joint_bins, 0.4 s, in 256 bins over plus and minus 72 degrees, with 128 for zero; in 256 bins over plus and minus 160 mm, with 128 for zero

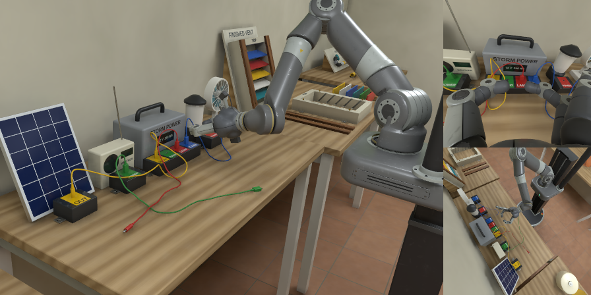R joints 26 52 55 135 60 -97 74, 648 121 175, 93 -12 -34, -9 -99 9, 27, tips 0 -26 158, 30 124 158, 0 24 160, -30 125 157. Torso joints 795. Base. Camera -93 1257 646, 46 -81 -37, -85 -52 9

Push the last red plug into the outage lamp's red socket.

112 124 144 100 192 139 101 46 128 128 128 128 128 128 128 128 128 128 128 128 128 128 128 128
